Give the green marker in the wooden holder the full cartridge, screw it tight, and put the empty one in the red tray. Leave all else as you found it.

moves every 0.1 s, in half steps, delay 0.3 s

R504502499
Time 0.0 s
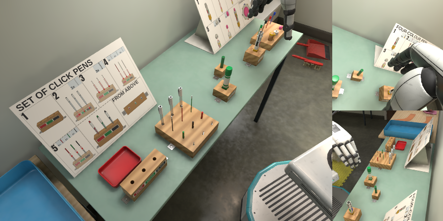C551 R580609429501600501451500587136t521484675i530648677m506649678r482650673l460647646e676569328

hold
Ri501500500m501500500r500485502l500497502
Ri503500500m502500500r501441491l502469509
Ri503500500m503500500r502417458l509424494
Rr503432425l510415454
Rr502471436l506448436
Rr501495468l501487452
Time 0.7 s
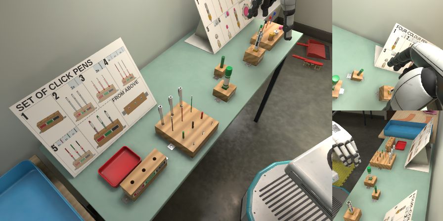C551 R581609429501600500451500587136t521485675i533648677m508649678r483586659l464606654e676569328

Rl500501483
Ri501498501r501500497l501502492
R501504499500506500500t500506501i501491501m500494500
R494508497500514500500t500511502i500486501m500488500
R483516491499526501500t500512501i500489500m500488500
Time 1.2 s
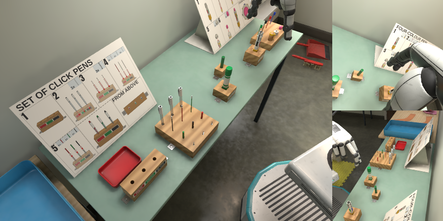C551 R581609429501600500451500587136t521484675i533648677m509649678r485557596l469554589e676569328

R470526487499542501500t500512500i500490500m500488500
R462532484500554500500t500510500i500489500m500488500
R456536484500560500500t500511500i500489500m500488500
R455536482500562500500t500511500i500490500m500488500
R451538481499564499500t500510500i500489500m500488500
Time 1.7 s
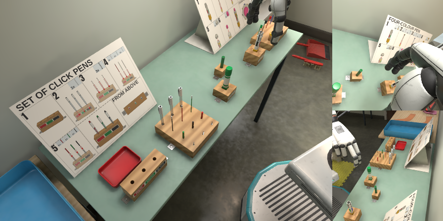C551 R574614426500600500481500598106t522502677i534628678m509631678r486557594l470556585e674568334

R452540480499564499500t500510500i500489500m500488500
R454542481499564499500t500510500i500489500m500488500
R456538481497560500500t500510500i500488500m500488500
R458536482496556499500t500510500i500494500m500489500
R468530487496544499500t500510500i500494500m500495500
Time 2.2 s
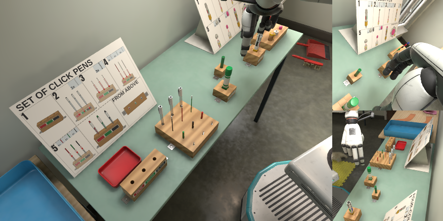C551 R562623422499600501535499594074t522517677i534612678m509613678r486557594l470556585e658567344

R480522491497530500500t500501499i500496499
R494512494497516500500t501511498i499491498m500493498r499501497l500500497
R501506496t500503500i500499500m500499500r499500500l500499500
Rt500506499i500498500m500498499r499500500l500500499
R504502499500500500500t500512498i500496500m500495499r500501497l501501497
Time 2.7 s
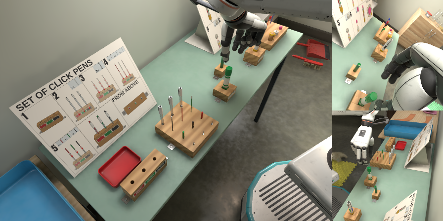C551 R552630418500600501571500571048t522530676i533598677m509600678r486557593l470556584e635572353

Rt499499501i500502501m500501501r500500501l501500501
Rm500503501
R506500500i500505500l500500502
Rt500497500
R506502500
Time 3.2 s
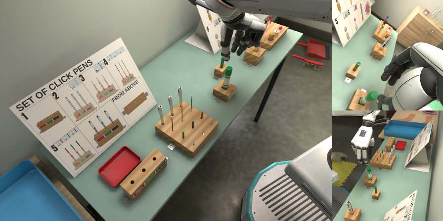C551 R552630418500600500571500570042t521536676i533598678m509598678r486557593l470555584e635572353

Re455510516
Re455500516
Re455492516
Re455488516
Re455486516
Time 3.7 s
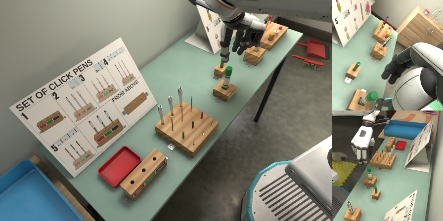C551 R552630419500600500571500570046t521533677i533600678m509600678r486557594l470556584e635572353

R504502499e455484516
Re453480515
Re452480516
Re452480516
Re452482516
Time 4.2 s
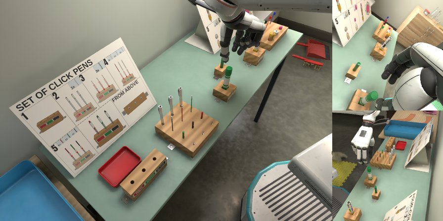C551 R552630419500600500571500570046t521533677i533600678m509600678r486557594l470556584e635563353

Re450486518
Re450490518
R504498499e450496518
Re452502516
hold
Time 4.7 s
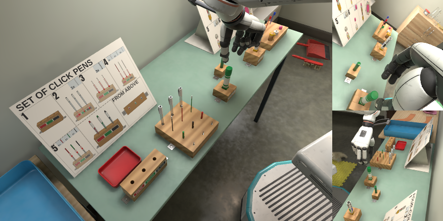C551 R552631418500600500571500570046t521533677i533600678m509600678r486557594l470556584e634552353

hold
R506498500
hold
hold
hold
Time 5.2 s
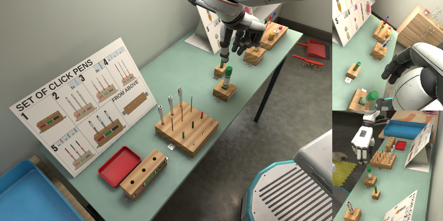C551 R552630418500600500571500571046t521533677i533600678m509600678r486557594l470556584e634548354

R506512497t500505500i500497500m500496500
R504528496i500496500
R504550496m500496500
R504562496i501500500m500499500
R506558497t501506499i500498500m500497499r500500498l501500498
R504542499t500501500i500501500m500499500r501500500l501500500
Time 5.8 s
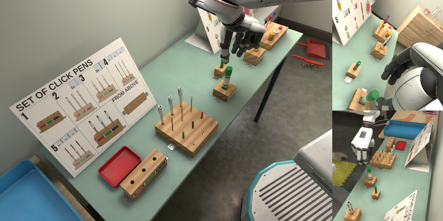C551 R552633418500600500571500571040t521536677i533598678m509597678r486557594l470556584e634548354

R506530500t500504499i500498500m500498500r500500499l501500499
R504522499t500497501m500501501r500500501l500500501
R504512499
R504504499
Rt500499500
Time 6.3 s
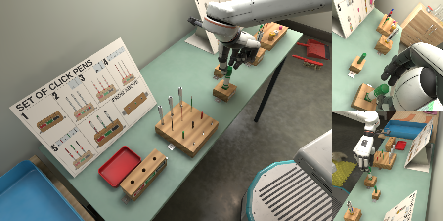C551 R552647418500600500571500571033t521541676i534596678m509594678r486557593l470556583e630550355

hold
hold
hold
R507500499
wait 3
Rt500506500i500496500m500495500
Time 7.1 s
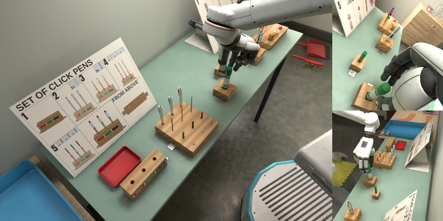C551 R552648418500600500571500571036t521538677i534595678m509595678r486557594l470556584e630550355

hold
Rt500505500i500496500m500494500
Rt500505500i500496500m500495500
Rt500504500i500496500m500495500
Rt500505500i500496500m500494500
Rt500505500i500496500m500494500
Rt500500499i500496500m500499499
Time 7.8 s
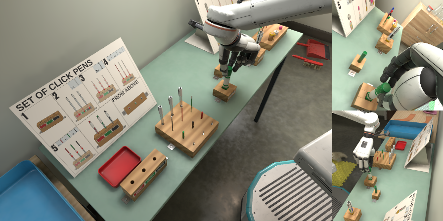C551 R552648418500600500571500571021t522545677i534589678m509587678r486557594l470556584e631550355

Rt500504499i500499500m500498499
Rt500509497i499498499m500496498r500501498l501500498
Rt501513497i499497499m500494498r500500496l501501496
Rt501510498m500495498r500500496
R504500499500496500500r500500496l501501496
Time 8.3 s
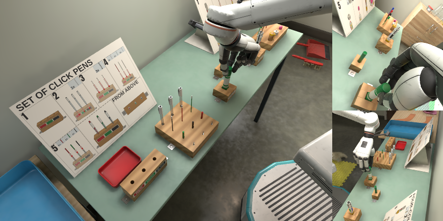C551 R552648418500600500571500571017t522547677i534586678m509584678r486557593l470556584e631550355

R504500499500488500500r500500496l501501497
R504500499500478500500t500509497i499496498r500501496l500501497
R506498500500466500500t500510497r500501496l500501497
R506498500501450501500t500511496i499495498m500494497r500501496l500501497
R506498500500432503500t500512496r499501496l500501497
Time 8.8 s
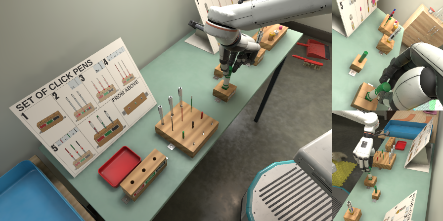C551 R552648418500600500568500573015t522548677i534586678m509583678r486557587l470557578e631549354

R504498499500420503500r499501497l500501497
R504496499501410501500r499501497
R504496499503410503500r500502498
R506496500501422504500
R506496500500432503500
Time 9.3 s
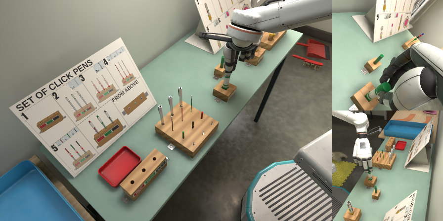C551 R552648418501600499521501598015t522549676i534586678m509583678r486559581l469559574e646544349

R506496500500438503500
R506496500501450504500
R504496501501460504500
R504498501499466504500
R506498500497468503500
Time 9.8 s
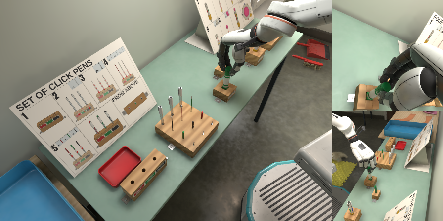C551 R552648417502600500446501584015t522549676i534586678m509583678r486560580l469559573e663542342

R506498500499466501500
R504498501499466501500
R506498503499466501500
R507498502500466503500
R506498500500466503500
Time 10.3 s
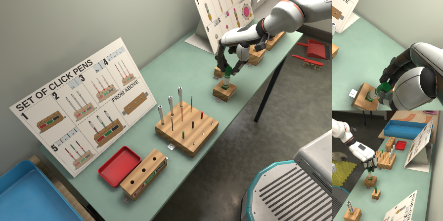C551 R552648417501600500421501562015t522549676i534586678m509583678r486560580l469559573e663542342

R504500501499466501500
R504500501497466500500
R504500501499466501500
R504500501499458501500
R504500499499448501500
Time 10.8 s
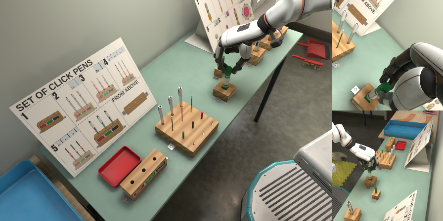C551 R552648418501600501406500533015t522549676i534586678m509583678r486560580l469559573e660543345

R504500501499442501500
R506500500497436500500
R506500500497424500500
R506502500497412500500
R504502499497406497500
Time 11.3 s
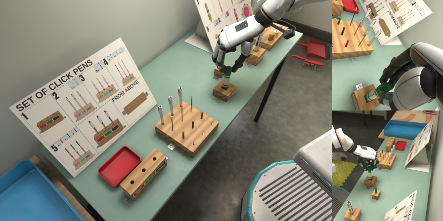C551 R552648418500600502401500487015t522549676i534586678m509583678r486560580l469559573e653544354

R504502499497404497500
R504502499497410497500
R503502497499422496500
R503502497499440496500
R503502497499460496500
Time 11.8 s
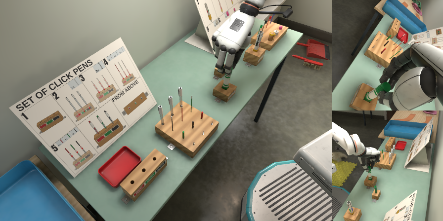C551 R552648418498600501438500421015t522549676i534586678m509583678r486560580l469559573e640550370

R504502499499478496500
hold
hold
hold
hold
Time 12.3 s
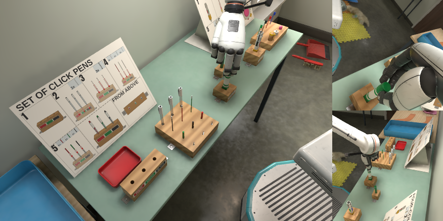C551 R552648418499600500483500401015t522549676i534586678m509583678r486560580l469559573e630557377

hold
R504500499500502500500t500507498i500496499m499496499
R504500499500504500500t500501500i500499500m500499500
R504500499500510500500t500499500i500501500m500501500
R504500499500518500500t500499500i499502500m500502500
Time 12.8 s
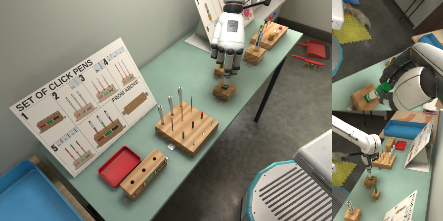C551 R552648418500600500484500401015t522549676i534586678m509583678r486560580l469559573e629558378

R506500500500530500500t500498500i500502500
R506498500499544501500t500498500i500503500m500502500
R507498499500562503500t500497500i500503500m500503500
R507498499501578501500t500497500i500502500m500505500r500500504l501498503
R507496499501592501500t500497500r500498505l501497505
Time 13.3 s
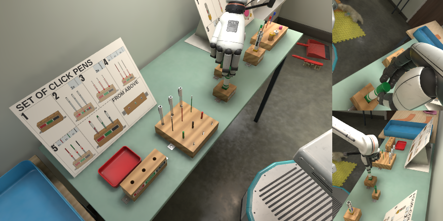C551 R552648418501600500465500406020t522546677i534589678m509586678r486560580l469559573e633555375

R506496500501598504500r500496506l501497508
R507496499503594506500r500498507
R507498499503584503500r500499506l500500504
R504498499503574503500r500501505l500500503
R504498499504560504500r500500503
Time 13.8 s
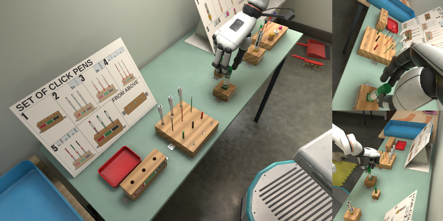C551 R553648418502600499412501452027t522542677i534591678m509591678r486558585l470556578e646547363

R507498502504550501500r500500503l501500502
R506500500503546500500
R506500500503546500500
R504500499503542500500
R504498499501536501500
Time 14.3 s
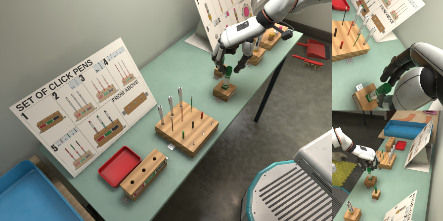C551 R553648417501600499401501515028t522542677i534591678m509591678r486557593l470556584e658543348

R504498499501534501500
R506500500503534500500
R503500500503532500500
R504500499501532499500
R506500500501534499500
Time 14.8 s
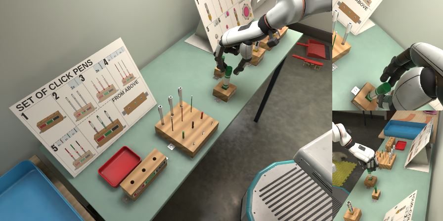C551 R553648417500600498414501551028t522542677i534591678m509591678r486557594l470556584e663542342

R504500501501538499500
R503500500501538499500
R503498500501538499500
R504498499501540499500
R504500499501552499500
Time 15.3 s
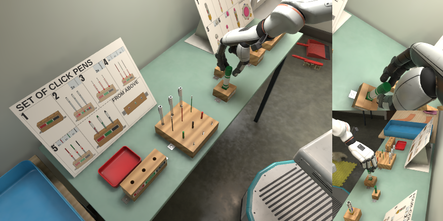C551 R553648417500600499439500579028t522542677i534591678m509591678r486557594l470556584e663542342

R503500500500572497500
R501502499500586497500
R501502499500592497500
R501502499500596497500
R501502499497600497500
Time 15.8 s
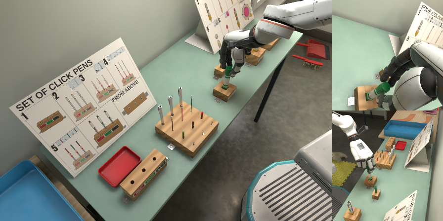C551 R553648418499600499480500598028t522542677i534591678m509591678r486557594l470556584e658543345

R501504499497602497500
R504504499497602497500
R506504500497602497500
R506504500496604499500
R507506499494602497500
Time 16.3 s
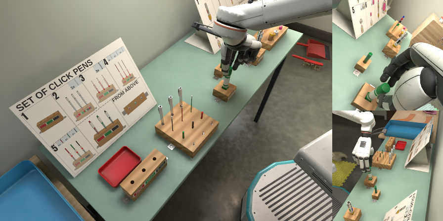C551 R552647418498600501573500568028t522542677i534591678m509591678r486557594l470556584e628551356

R509508497496602499500
R509508497496602501500
R509506497496602501500
R507504499496600501500
R507502499496586501500
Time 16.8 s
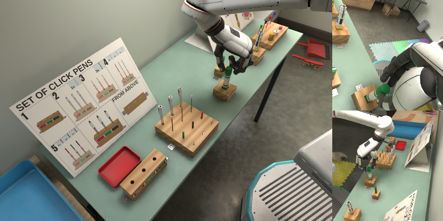C551 R553648418500600502597500477028t522542677i534591678m509591678r486557594l470556584e614563371

R507500496497570503500
R507500496499548504500
R506500494499532504500
hold
hold
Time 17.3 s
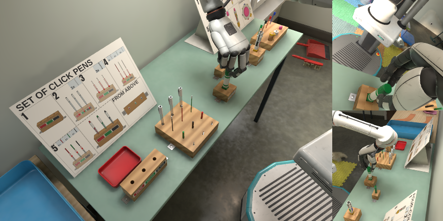C551 R553648419502600501555500416028t522542677i534591678m509591678r486557594l470556584e616566379

hold
R506500497499500501500
hold
R506502500
Rt500504500i500497500m500495499
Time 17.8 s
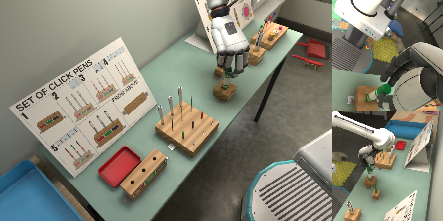C551 R553648418500600500542500409028t522542677i534591678m509591678r486557594l470556584e619564380

Rt500505500i500496500m500494499
Ri500495500
R507502496500498500500t500504500i500495500m500496500
R507502496500496500500t500499500i500495500m500501500
R506502497501494501500i500495500
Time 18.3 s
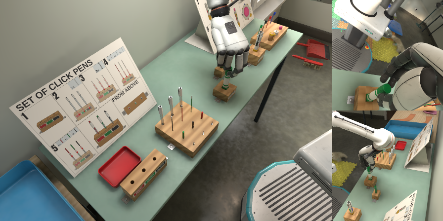C551 R553648418500600499542499409021t522545677i534589678m509587678r486557594l470556584e618565380

R506502497501492501500i500495500
R506502497500488500500i500495500
R504502496500480500500t500504500i500499500m500499500
R506502494500466500500t500508498i499499499m500497499r500501497l500500498
R509502494501452499500t501511497i499498498m500496498r500500496l500500496
